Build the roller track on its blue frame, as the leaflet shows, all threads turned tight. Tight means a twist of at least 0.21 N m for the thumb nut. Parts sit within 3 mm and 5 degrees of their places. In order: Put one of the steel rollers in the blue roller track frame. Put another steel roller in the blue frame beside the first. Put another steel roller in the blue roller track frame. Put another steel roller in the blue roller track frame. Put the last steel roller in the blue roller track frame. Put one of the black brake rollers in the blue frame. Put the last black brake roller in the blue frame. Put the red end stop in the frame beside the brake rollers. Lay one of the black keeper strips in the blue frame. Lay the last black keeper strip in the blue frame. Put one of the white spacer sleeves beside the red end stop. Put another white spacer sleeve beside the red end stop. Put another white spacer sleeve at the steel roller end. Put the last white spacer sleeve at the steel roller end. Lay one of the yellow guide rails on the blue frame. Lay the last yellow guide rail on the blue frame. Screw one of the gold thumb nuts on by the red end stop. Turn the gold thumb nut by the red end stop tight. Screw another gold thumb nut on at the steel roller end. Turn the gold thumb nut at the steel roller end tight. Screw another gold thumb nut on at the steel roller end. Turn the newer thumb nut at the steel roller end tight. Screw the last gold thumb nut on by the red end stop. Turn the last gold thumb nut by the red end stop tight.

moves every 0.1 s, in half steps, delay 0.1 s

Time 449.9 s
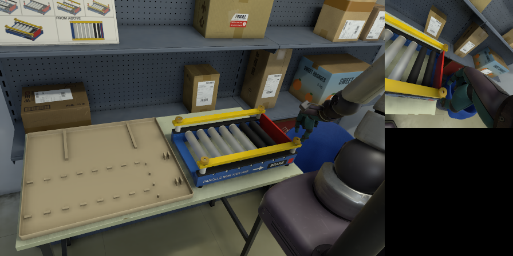C537 R615640443499600500494500600023t515521624i515574626m506543574r490540566l479539560e626510377

hold
Rt500496501i500506501m500500506
Rt499485502i502514502m499503522
Rt500475500i505524500m498525543
Rt500473498i508525498m500557544
Rt500480497i506518497m501559528
Ri504509498m502534508
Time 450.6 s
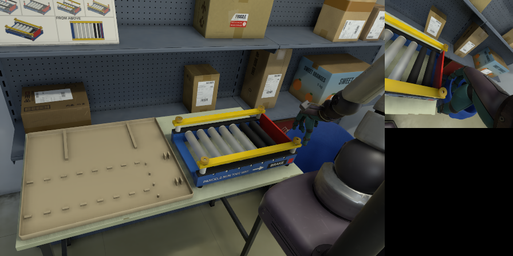C537 R615640443499600500494500600056t515503626i518592627m505554608r490540566l479539560e626510376

Rm501516500
hold
R500500500500494500500t500506502i500493501m500493500
R498500500500476500500t500513501i500488501
R498502498500456500500t500516501i500487500m500489499
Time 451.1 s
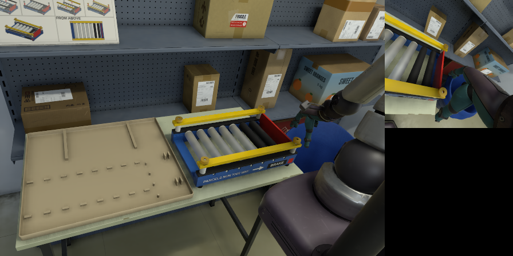C537 R615640443499600500494500600096t515488623i524605624m506606626r490540566l479539560e626510376

R500502498500440500500i500489500m500489500
R504500499500432500500t500510500i500488500m500488500
R504496501502420500500t500513500i500487500m500488500e706628424
R506494503504408501500t500513500i500488500m500488500e706668424
R506492503504394503500t500511500i500489500m500488500
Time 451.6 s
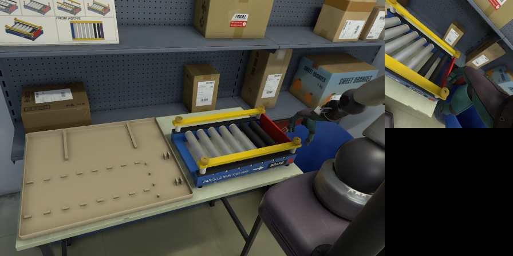C537 R614641442500600498457502590060t515509625i523583625m506584625r490540566l479539560e653521369

R505492505504378503500t500508500i500495500m500495500
R506494503502364502500t500502500i500496500m500496500
R504496503502354502500t500503500
R500500500500350502500i500497500m500497500
R496500499500348502500t500501500i500499500m500499500
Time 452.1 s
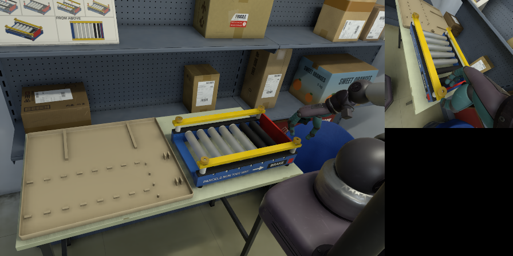C537 R616640444501600500406501533038t515520625i523573625m506573625r490540566l479539560e682558365

R494500499500348502500t500501500
R494500499498346500500i500501500
R494500499498346500500
R494500499498346498500e430498629
R492500499498348498500
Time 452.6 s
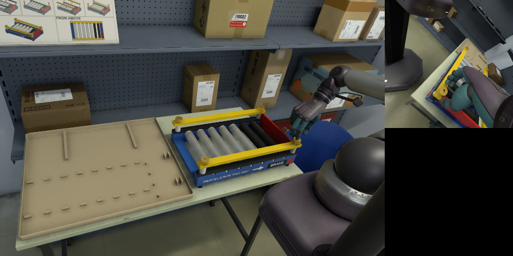C537 R616640444499600501421500438036t515521625i523572625m506572625r490540566l479539560e678572389

R492498499498348498500e412444602
R492496499498348498500e396400585
R494496497501346496500e385368566
R494496497500346498500e388368544
R497496495500348498500
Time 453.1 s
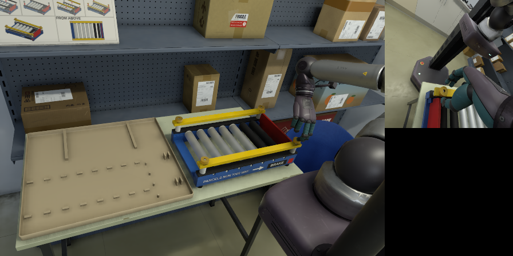C537 R615641444499600501510501400036t515521625i523572625m506572625r490540566l479539560e662561407

R499496496498348498500
R499496496500348498500
R499496496500348498500
R497498495500348498500e508458461
R499498496500350498500
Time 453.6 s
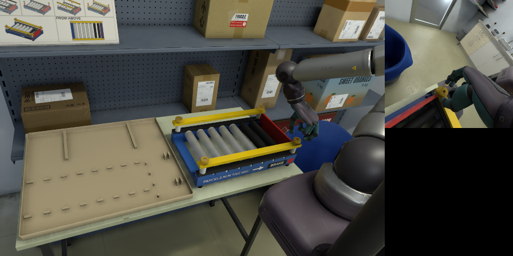C537 R615640444499600500589501455036t515521625i523572625m506572625r490540566l479539560e651546408

R499498496500350498500e537462427
R499498496500350498500
R499498494502348498500e564472384
R501498494502348500500
R501498494502348500500e576488346
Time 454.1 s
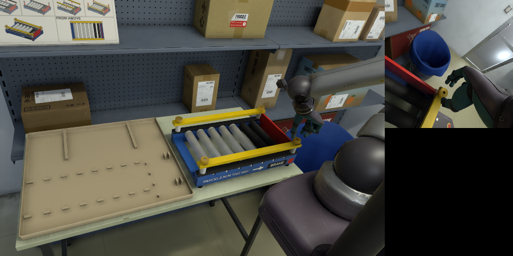C537 R615641444499600500586501551036t515521625i523572625m506572625r490540566l479539560e657539395

R501496494502350500500
R501496494502356500500e544488357
R503498494502366500500
R504496499504398501500
R504496503506434501500
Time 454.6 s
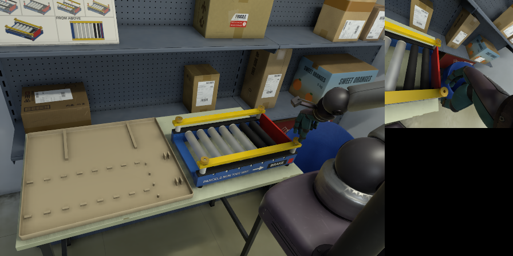C537 R614641442500600497506503600036t515521625i523572625m506572625r490540566l479539560e668535368

R503494505506464503500
R504496503502480502500
R502498500500486502500
R500500500500488500500
R500500500500488500500e483486504
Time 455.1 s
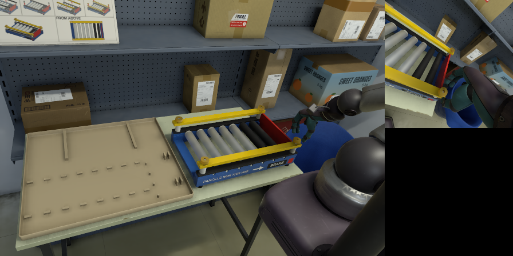C537 R615640443500600499475500597036t515521625i523572625m506572625r490540566l479539560e663529364

R500498500500488500500
R500498500500488500500
R500498498500488500500e481484505
R498500498500488500500
R500500500500488500500e493494503
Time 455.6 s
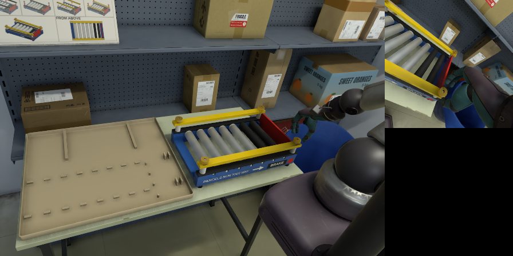C537 R615640443500600499467501594036t515521625i523572625m506572625r490540566l479539560e659525365

R500500502502488500500e500502500
R502500502502488500500
R500500500502490500500
R500500500500488500500
R500498498500488500500
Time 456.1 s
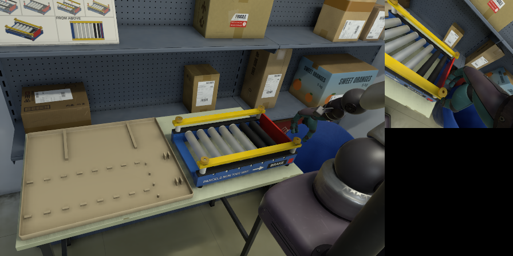C537 R615640443500600500460500591036t515521625i523572625m506572625r490540566l479539560e661527364

R498498498500488500500
R498498498500488500500e554560478
R498500500500488500500
R496500497500486500500e562584477
R487506494498482502500e583634476
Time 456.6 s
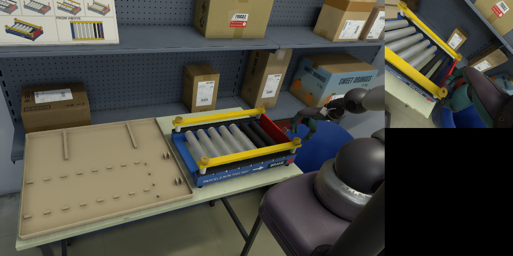C537 R615640443500600500452500588036t515521625i523572625m506572625r490540566l479539560e670537360

R481506493498482502500e600700471
R488502498500486500500e596752468
R507492505502496498500e570770468
R517490507505504497500e538716473
R517492505
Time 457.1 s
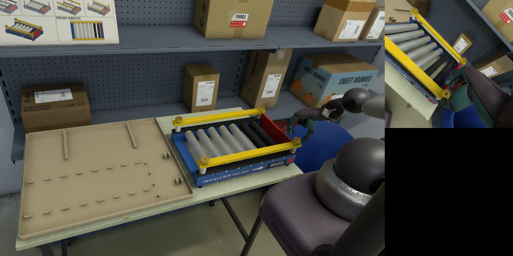C537 R613641442499600499443500582036t515521625i523572625m506572625r490540566l479539560e687572355

hold
hold
hold
hold
hold
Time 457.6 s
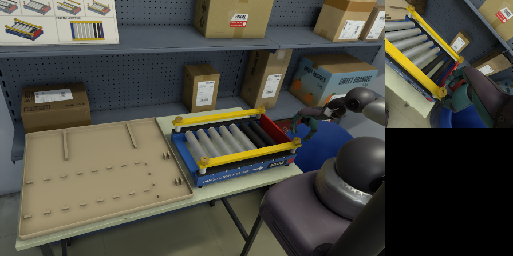C537 R615640443500600501446500584036t515521625i523572625m506572625r490540566l479539560e689589353

hold
R498500500
R496500499
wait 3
R498508498500504500500
R498516498498508502500
R498522498498512502500
R498524498500514500500
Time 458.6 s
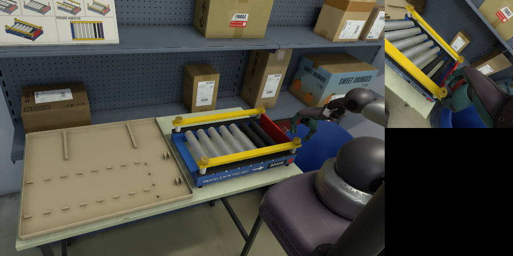C537 R615641443500600500447500585036t515521625i523572625m506572625r490540566l479539560e689589353

R498522498500514500500
R498518498500512500500t500506500i500495500m500495500
R500514500500510500500
R500508500i500495500m500495500
Rt500505500i500495500m500495500
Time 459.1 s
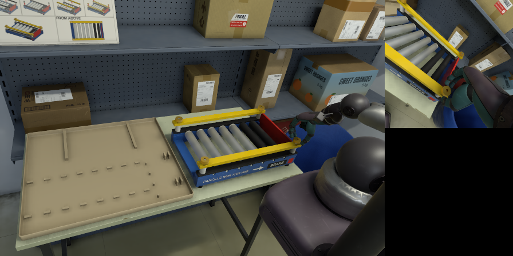C537 R615645443500600500454500589028t515525625i523569626m506569625r490540566l479539560e689590354

R498502500500502500500t500505500i500495500m500495500
Rt500502500i500494500m500495500
Rt500503499i500498499m500498499
Rt501509497i499496498m500497498r500500499l500500498
Rt502515496i499494498m500495497r500500497
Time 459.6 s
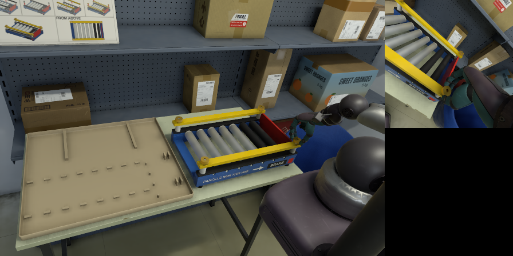C537 R615646443500600500456500590022t515528625i524564626m506564626r490540566l479539560e689590354

R498500498500506500500t502515495i499493498m500494497l501500497e500510500
R498500498500534500500t502515496r500500497
R498500498500568500500r500500497l501501498
R496500497500600498500t502514496m500493498l501500498e494536564
R496500499500620498500i499492498r500500497l500500498
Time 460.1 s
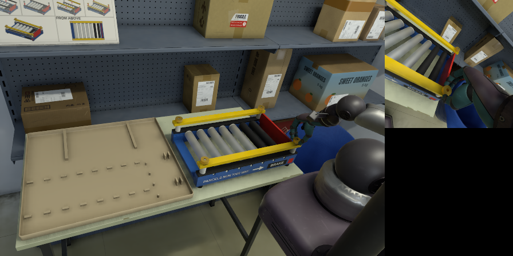C537 R615646443500600499474501597020t514530624i524565625m506565625r490540561l479540556e689591355

R496498501502634498500e472544647
R498498502502644498500t503512497r500501497l500500498e453536677
R496500501502652498500e438500695
R496500501502654498500l500501498e420452694
R496500501501656496500t503514496r499501498l500501498
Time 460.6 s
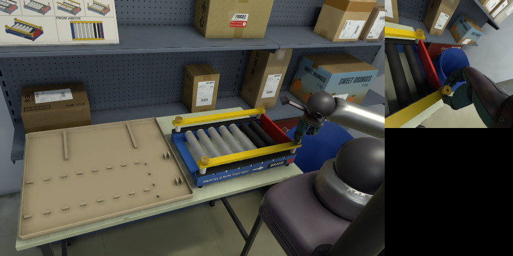C537 R615646443498600499559502581020t514530624i524564625m507565625r491541558l479540553e683597380

R496498501501656494500
R498500502499656496500e399354620
R498498502499656496500t504514496r500502499l500501499e401328590
R498498502498656498500e404332562
R500498500498658498500e409354539
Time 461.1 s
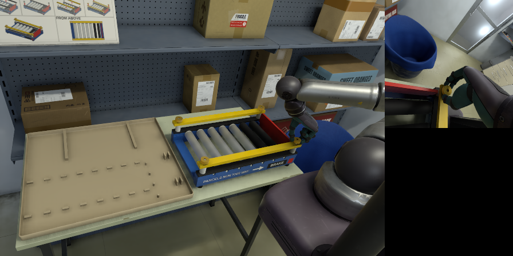C537 R615646443499600500600501493020t514530624i524564625m507565625r490542556l478541551e667577407

R500498502500658498500e424378521
R500498502500658500500
R499498504502658500500
R502498502502658500500
R502498502500658500500e546514462
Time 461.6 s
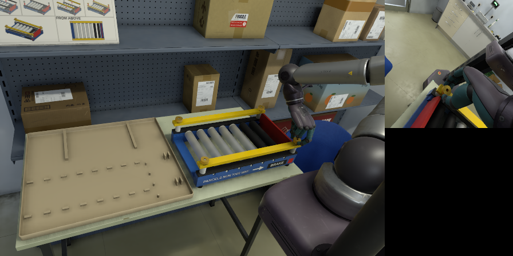C537 R615646444500600500546500411020t516530624i524564625m507564625r490543556l478542551e655557412

R502498500500658502500e563520445
R502500500500656502500
R502500500500656502500
R502500498500656502500e579506395
R502500498500658502500e588522376
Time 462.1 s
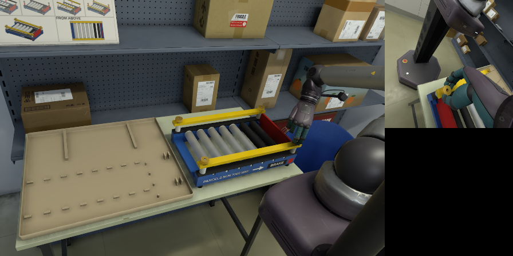C537 R615646444501600500448500415020t516529624i524564625m507564625r490543556l478542551e665559402

R502498498502658502500e581516363
R502498498502658502500
R501498496502656502500
R501498496502656502500e508430378
R501498496502644502500e486418403
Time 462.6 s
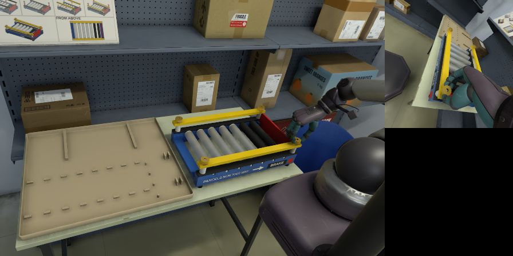C537 R615646443501600499400501501020t516529624i524564625m507564625r490543556l478542551e678558379

R501498496502602502500
R500498498502558502500
hold
R500498498502510500500
hold
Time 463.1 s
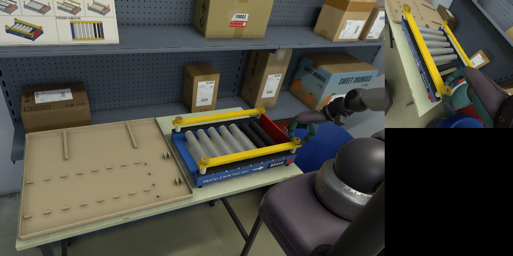C537 R615646443500600499414500552020t516529624i524564625m507564625r490543556l478542551e676547367

hold
hold
R500500498500498500500t502509498i499495499m500496499
R498500498500490500500t500502500i500499500m500499500
R498500500500456500500t500498500i500501500m500501500
R498500500500416500500t500496500i500503500m500504500
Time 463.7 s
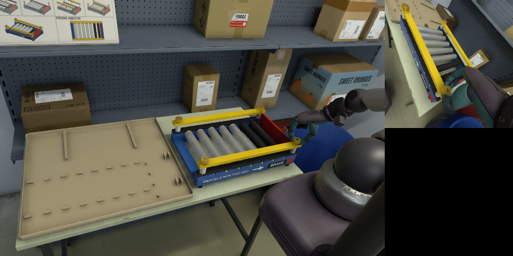C537 R615646443500600500415500553020t516529624i524565626m507565626r490543556l478542551e676547366

R500500502500382500500t500494500i500506500m500506500r500499501l500500501
R500498502500364500500t500494500i499506500m500506500r500498504l500499504
R500498502500356500500t500497500i499504500m500503500l500499503
R498498502500354500500i499501500r500498506l501498505
R498498502498352500500r500500504l500500503
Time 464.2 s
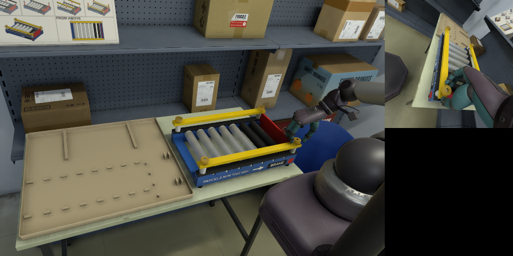C537 R615646444500600501401500485034t515522624i524572626m507572626r490541559l478541554e680563378

R498498502498352500500r500500504l500500503
R496498501498352500500r500500503l500500502
R496498499498352500500e436512600
R496498499498352498500r500500502l501500501e428488590
R496498499500352498500l501500501e416448576
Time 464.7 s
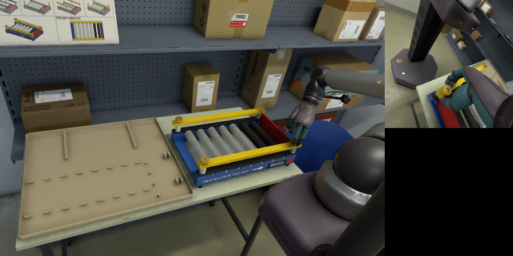C537 R615646444499600501457500410034t515522624i523572626m507572626r490541565l478540558e670569400

R496498499500352498500r500500501e406412561
R496496499500352498500e408406545
R496496497498354498500l500499501
R496496497498354498500
R497496495500354498500
